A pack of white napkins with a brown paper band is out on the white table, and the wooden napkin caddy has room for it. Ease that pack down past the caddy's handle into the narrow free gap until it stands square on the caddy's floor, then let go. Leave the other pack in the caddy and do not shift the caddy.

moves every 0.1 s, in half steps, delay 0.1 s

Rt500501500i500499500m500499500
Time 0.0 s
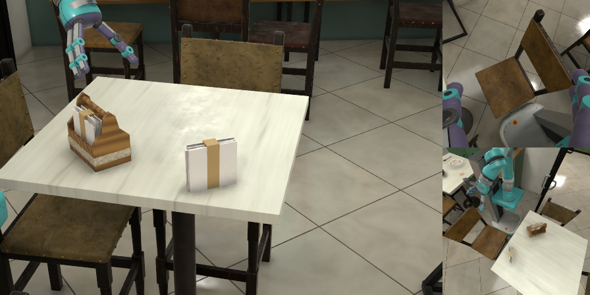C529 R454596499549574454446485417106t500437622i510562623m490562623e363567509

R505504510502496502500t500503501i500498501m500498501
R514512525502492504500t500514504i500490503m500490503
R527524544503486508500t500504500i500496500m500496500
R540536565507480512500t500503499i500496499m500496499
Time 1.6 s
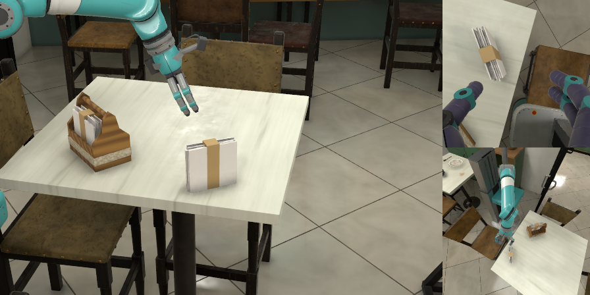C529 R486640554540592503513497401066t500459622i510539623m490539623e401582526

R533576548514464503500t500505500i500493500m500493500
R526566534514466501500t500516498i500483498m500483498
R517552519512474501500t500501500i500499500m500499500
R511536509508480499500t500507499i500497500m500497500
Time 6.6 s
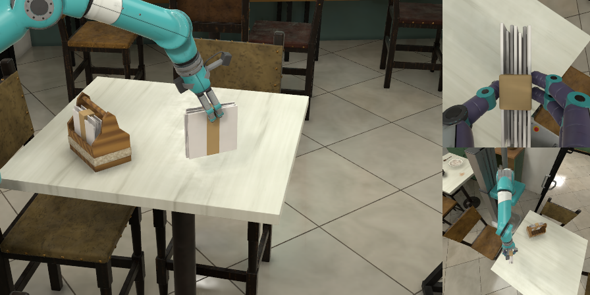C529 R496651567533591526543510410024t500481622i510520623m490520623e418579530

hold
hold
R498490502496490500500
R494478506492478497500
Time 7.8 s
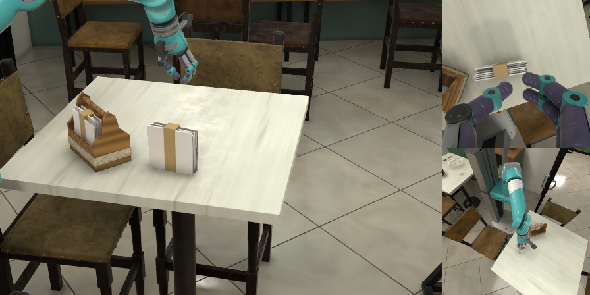C529 R476636585518595526590495458008t500490619i510512621m490512621e409572537

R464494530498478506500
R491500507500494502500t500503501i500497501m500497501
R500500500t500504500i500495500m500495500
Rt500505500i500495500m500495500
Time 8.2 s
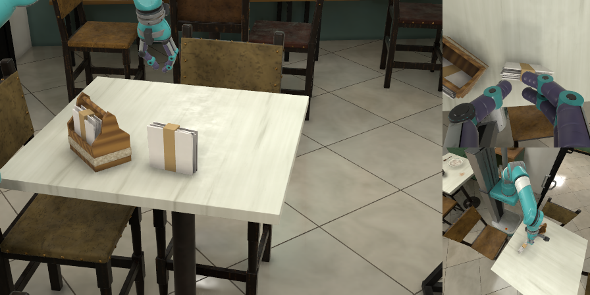C529 R466634593510596526597496478008t500489622i510511623m490511623e407572541

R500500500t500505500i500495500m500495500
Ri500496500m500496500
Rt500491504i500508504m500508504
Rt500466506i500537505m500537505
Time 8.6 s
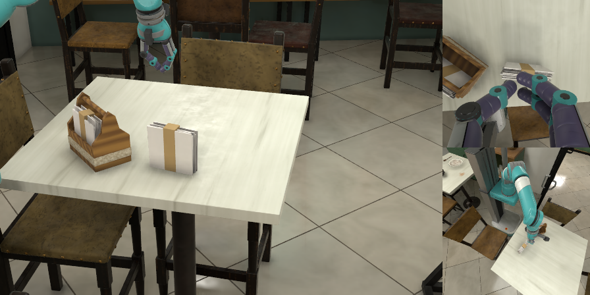C529 R466634593509596526597496478000t500494622i510506623m490506623e407572541

Rt500431492i500569492m500569492
Rt500425477i500577476m500577476
Rt500444473
Rt500471479
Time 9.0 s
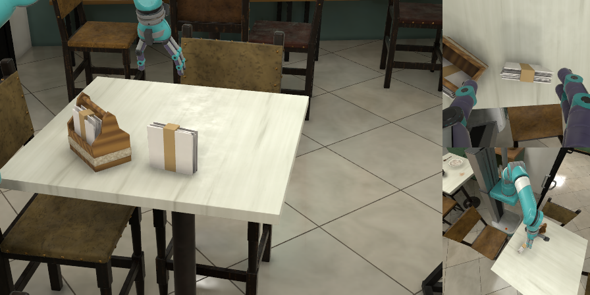C529 R466634593509596526597496478106t500437622i510563623m490563623e407572541

Rt500487488i500512489m500512489
hold
R500502500t500499499i500500499m500500499
R503510492502502500500t500504504i500495505m500495505
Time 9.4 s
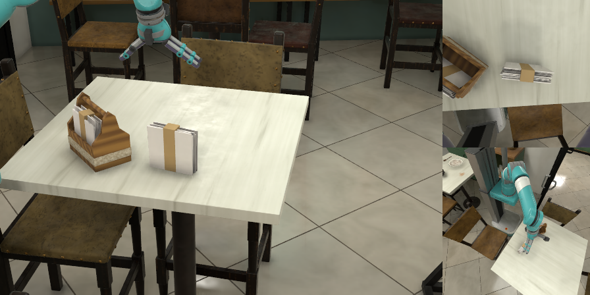C529 R466634593509596526597496478106t500407600i510591603m490591603e407572541

R507524482504506498500t500508507i500491507m500492507
R510542471506510498500t500512510i500494504m500494504
R512558465510510501500t500510508m500496503
R512568465510512501500i500495503m500496502
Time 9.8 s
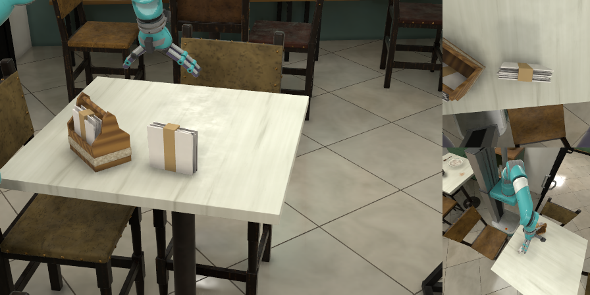C529 R467640589511595529596497473106t500416608i510583610m490583610e408571538

R512570469510512499500t500499499i500496503m500495503
R510564477508510499500t500498499i500499501m500500499
R507554486508508501500t500502502i500497502m500498501
R504538496506506500500t500502502i500499501m500498501
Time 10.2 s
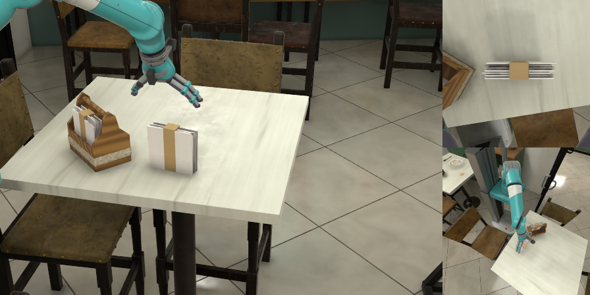C529 R470654583514593534594499465106t500418610i510580612m490580612e411573536

R502524500504504498500i500497502
R500512500t500501500i500499500m500499501
R500504500500502500500
Ri500501499
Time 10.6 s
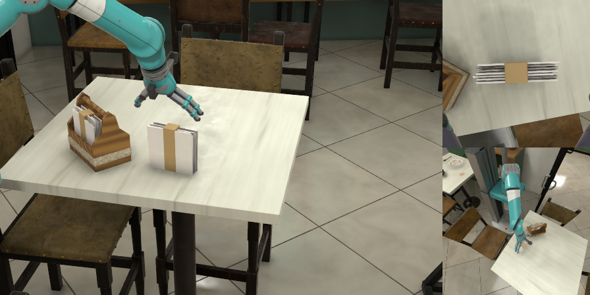C529 R470659583515592536593500463106t500421612i510577614m490578613e412574536

hold
R500502502i500501500
R502516506
R503534510
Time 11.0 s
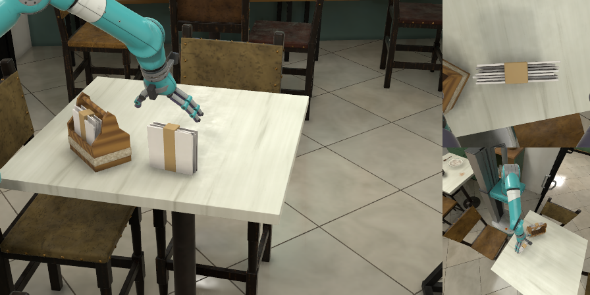C529 R470659583515592536593500462106t500421612i510578613m490579613e412574536

R503550512
R505558512t500502502i500497502m500497502
R503550510
R502534506t500501501
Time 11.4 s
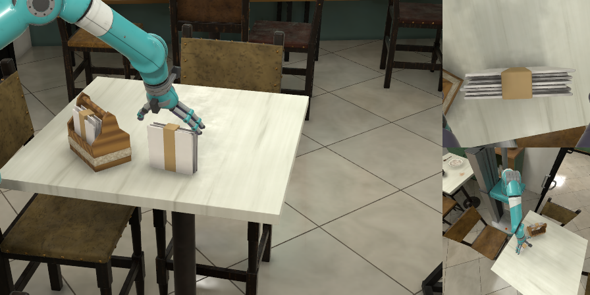C529 R471671586514592536593500463106t500422613i510577614m490577614e416582539

R502516502t500503502i500496502m500497502
Rt500501501i500499501m500499501
hold
R498500500t500502502i500498502m500498502
Rt500505503i500495503m500495503
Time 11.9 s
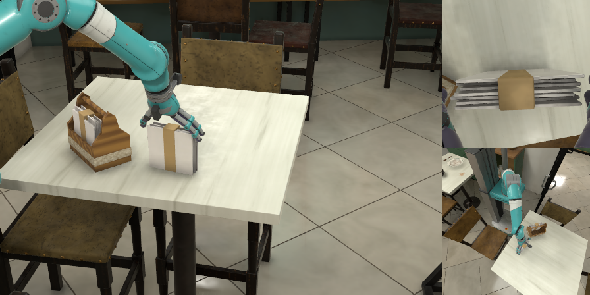C529 R472673587515592536593500463106t500424614i510575616m490575615e416583540

R500500500500498500500t500507504i500494504m500495504
Rt500507504i500494503m500494503
Ri500495503m500495503
Rt500503502i500495503m500494503
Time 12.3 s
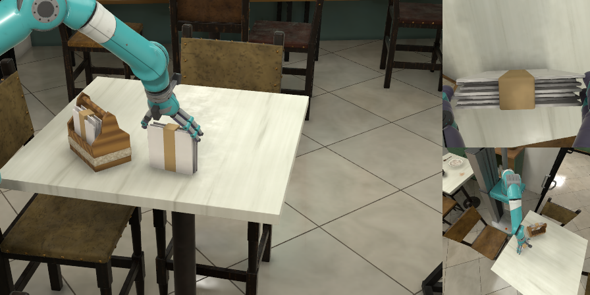C529 R471673587514592536593500463106t500430618i510570619m490571619e416583540

Rt500503502m500501500
Rt500498499i500496502
Rt500502501i500498501m500498501
Rt500510504i500493503m500491504
Rt500518507i500488505m500485506
Rt500520507i500485505m500485506
Rt500520506i500484505m500485505
Rt500519506i500484505
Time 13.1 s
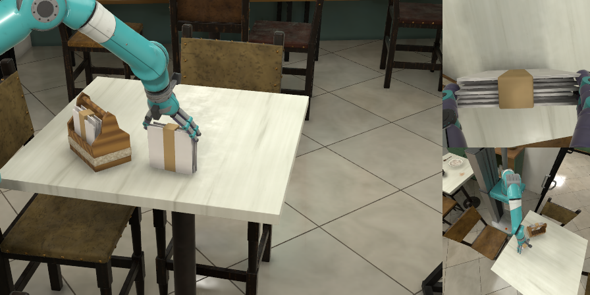C529 R471673586514592536593500463106t500435621i510564622m490565621e416583540

Rm500486505
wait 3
R500482502500502500500
R496460506
R487432517498504502500
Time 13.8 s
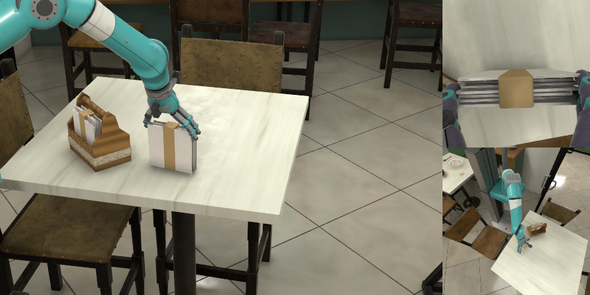C529 R471669587515592536593500463106t500435621i510564622m490565621e415581539

R476412528496510504500
R463406546494516506500
R448412561493522508500
R435426572491528509500
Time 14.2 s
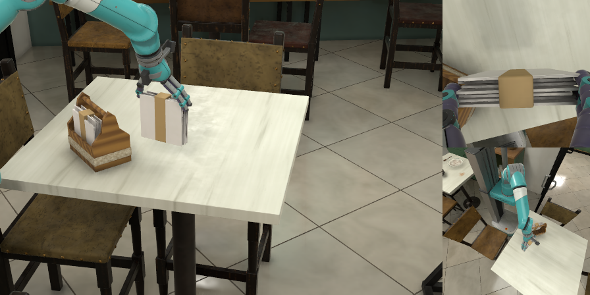C529 R465653594515594532589502455106t500435621i510564622m490565621e409574541

R425440573489532509500
R419456571487536509500
R418472563487538509500
R423494543487536509500
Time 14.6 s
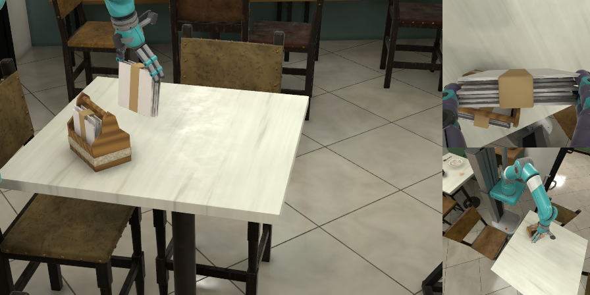C529 R447641610515597519573502432106t500435621i510564622m490565621e397571551

R434508522489530507500
R454514505494522504500
R472512496496514502500
R488508495
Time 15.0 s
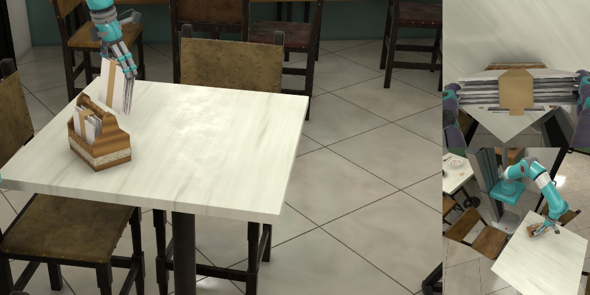C529 R436643612515598511560500420106t500435621i510564622m490565621e392570554

hold
hold
hold
R488510495500500502500
R478524493500500504500
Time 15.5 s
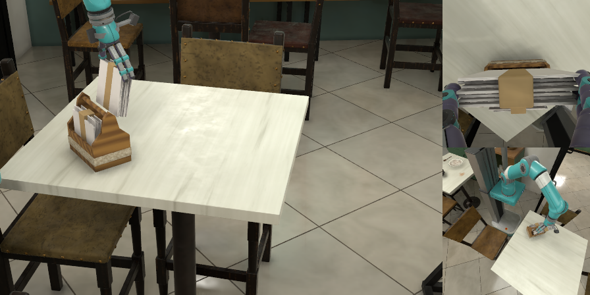C529 R436643612515598511560500420106t500435621i510564622m490565621e392570554

R477536490
R482544493500500502500
R490546495
R494546498
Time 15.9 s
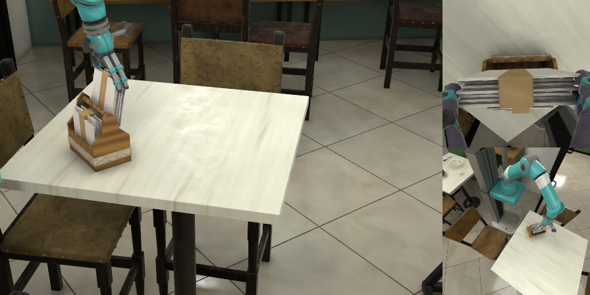C529 R432650610513599511560501420106t500435621i510564622m490565621e391569554

R498536498
R498528498
R500522498
R500522500
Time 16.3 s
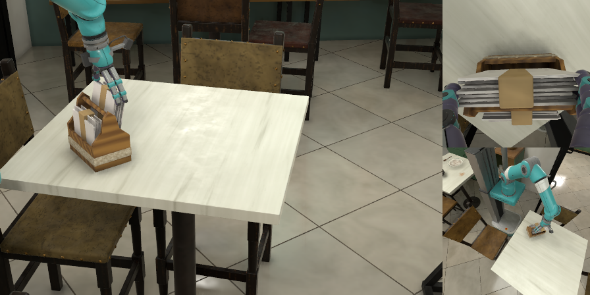C529 R431659610513599511560501420106t500435621i510564622m490565621e392572556

R500522500
R500522500
R500520500
R500520500
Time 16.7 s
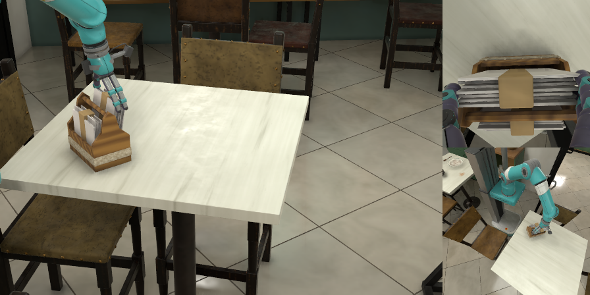C529 R431663610513599511560501420106t500435621i510564622m490565621e392574557

R502520500
R502520500
R500520500
R500518500
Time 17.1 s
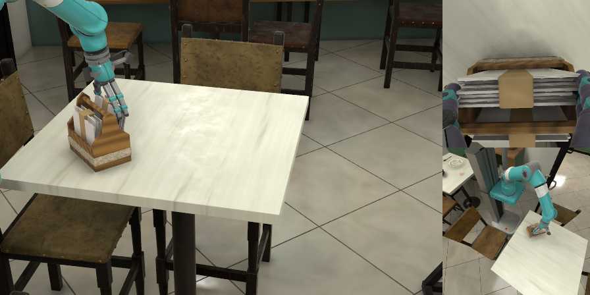C529 R431667610513599511560501420106t500435621i510564622m490565621e393576558

R500510500
hold
Ri500484505m500488504
hold
Rt500513504i500488504m500491503
R498500502t500504502i500496502m500497502
Rt500499500i500501500m500501500
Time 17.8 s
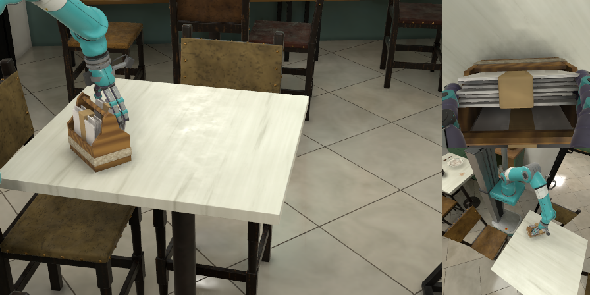C529 R431670610513599511560501420106t500435621i510564622m490565621e394577559

Rt500498500i500502499m500502499
Rt500498499i500503498m500503498
Rt500498498i500504497m500504497
R500498500t500497497i500505497m500506496
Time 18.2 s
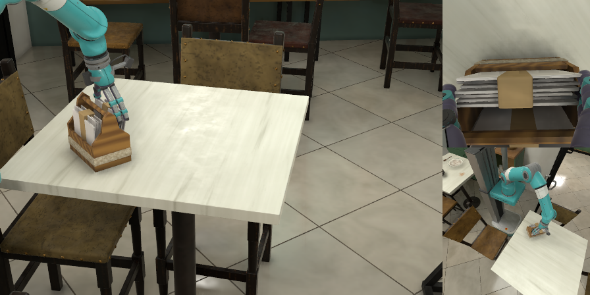C529 R431670610513599511560501420106t500430619i510567621m490568620e394577559

R500484500i500503498m500507495
R498464498t500499499m500508495
R496444494m500506497
R491432487t500497498i500504498m500504498
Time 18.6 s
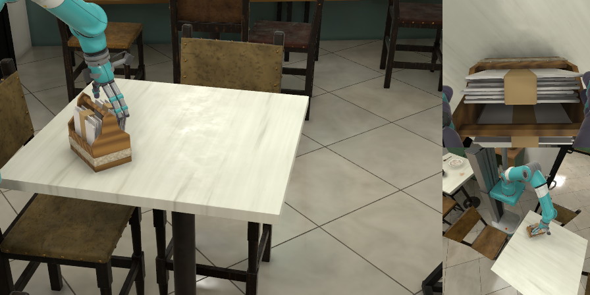C529 R431665610513599511560501420106t500428617i510571618m490574616e392573557

R485430479m500500501
R478432470i500503498m500498501
R473438460
R469448454
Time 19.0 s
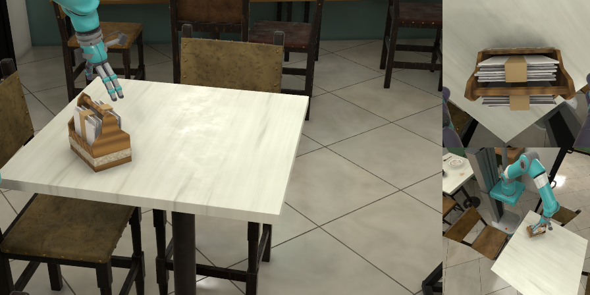C529 R427650605513599511560501420106t500426615i510574617m490575616e387563549

R467462454
R471476460
R478486470
R485492479
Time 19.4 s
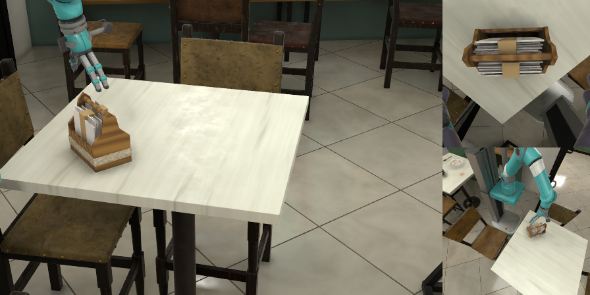C529 R421643596513599511560501420106t500425615i510574616m490574616e381556541

R493498489
hold
R500500500
hold
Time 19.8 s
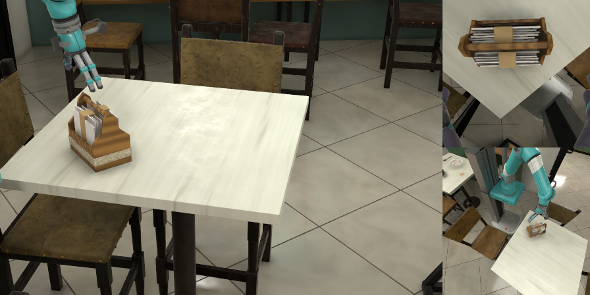C529 R419642594513599511560501420106t500425615i510574616m490574616e380555540

hold
hold
hold
hold
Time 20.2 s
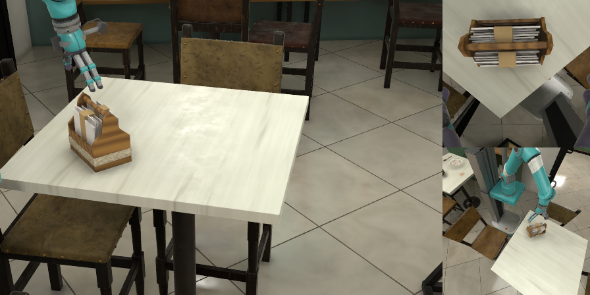C529 R419642594513599511560501420106t500425615i510574616m490574616e380555540

hold
hold
hold
hold
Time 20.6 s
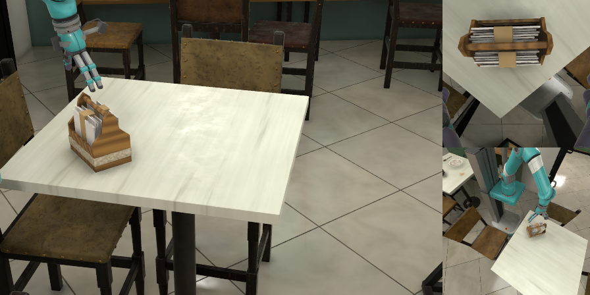C529 R419642594513599511560501420106t500425615i510574616m490574616e380555540

done
